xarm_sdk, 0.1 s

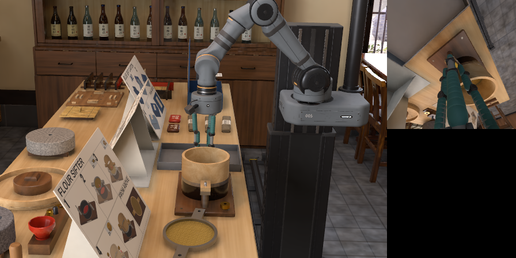R 285 -384 107, 5 0 -100, -9 100 0, 35. Base. Camera 1997 -396 772, -95 -2 -32, -2 100 2
arm.set_servo_cartesian([284.9, -384.3, 107.2, -180.0, 2.8, -175.0])
arm.set_gripper_position(235)
base.move(0.0, 0.0, 0.0)

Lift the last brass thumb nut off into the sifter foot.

arm.set_servo_cartesian([285.8, -384.9, 107.2, -181.1, 1.7, -204.0])
